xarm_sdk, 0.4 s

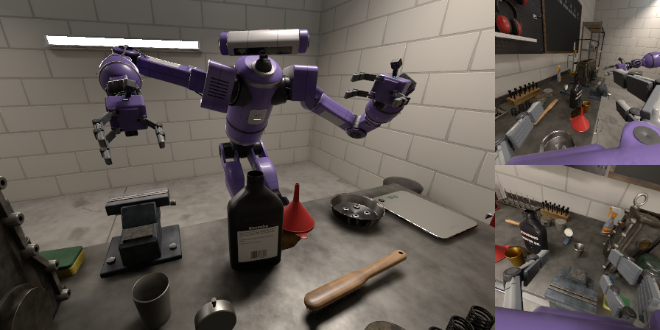R 523 -481 255, 88 15 -45, 17 -99 0, 106. L 549 175 351, 35 -93 -7, -89 -36 29, 128. Camera 1080 -394 397, -88 30 -36, 33 94 -1
right.set_servo_cartesian([523.4, -480.8, 254.8, -179.6, -63.4, 9.1])
right.set_gripper_position(702)
left.set_servo_cartesian([548.6, 175.3, 350.7, 103.8, -72.4, 7.6])
left.set_gripper_position(850)

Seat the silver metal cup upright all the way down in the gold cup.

right.set_servo_cartesian([602.1, -475.7, 203.5, -179.8, -54.1, 9.3])
right.set_gripper_position(650)
left.set_servo_cartesian([548.3, 175.4, 350.9, 103.7, -72.4, 7.6])
